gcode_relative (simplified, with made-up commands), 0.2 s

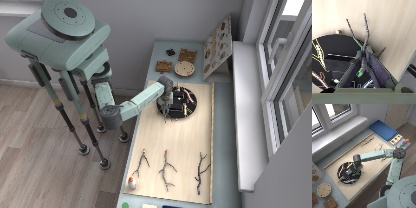R 590 107 44, 0 0 -100, -87 -49 0, 8. Base. Camera 1064 -716 1338, -34 51 -79, 87 50 -5

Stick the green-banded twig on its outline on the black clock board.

G91 G1 X0.0 Y0.0 Z0.0 A0.0 B0.0 C0.0 S18.6
